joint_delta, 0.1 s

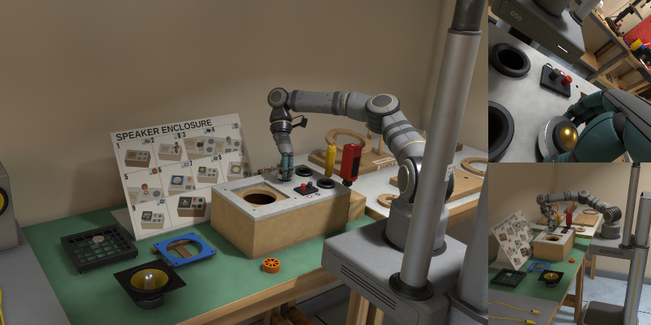R joints 31 70 72 64 -32 103 -120, 479 63 146, 0 1 -100, -87 50 0, 44, tips 13 11 105, 20 68 105, 5 68 105. Torso joints 577. Base. Camera -555 937 729, 76 -53 -38, -56 -83 5

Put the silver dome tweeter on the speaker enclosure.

R500504497503498493498486t502526494i499486498m500486497 B500500500
